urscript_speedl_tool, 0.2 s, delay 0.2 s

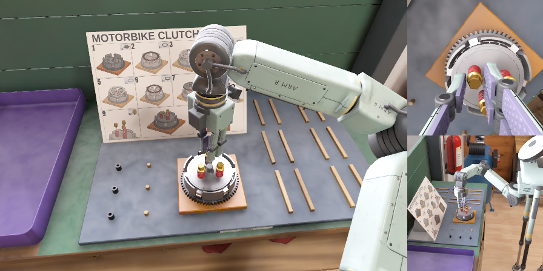R 13 471 412, 0 100 0, 70 0 -71, 21. Camera 590, 0 72 69, 100 0 0

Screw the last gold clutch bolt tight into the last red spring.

speedl(in_tool([0.001, -0.001, 0.001, -0.02, -0.02, -1.99]), a=5)
rq_move(210)
